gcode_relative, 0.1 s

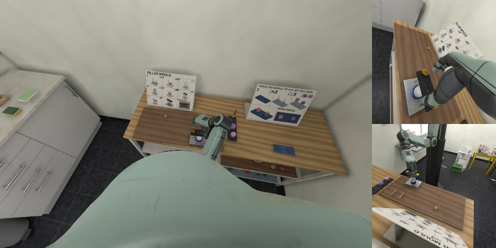R 513 -187 175, 1 0 -100, 88 47 0, 85, tips 20 4 149, 31 107 150, 8 109 150, -14 49 79. Camera 97 -12 979, 51 -10 -86, -19 -98 0

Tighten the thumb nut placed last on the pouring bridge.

G91 G1 X1.5 Y3.0 Z0.6 A0.3 B-0.2 C3.5 S67.0
M100 (thumb) 0.0 3.9 0.0
M100 (index) 0.0 -3.4 0.0
M100 (middle) 0.0 -3.1 0.0
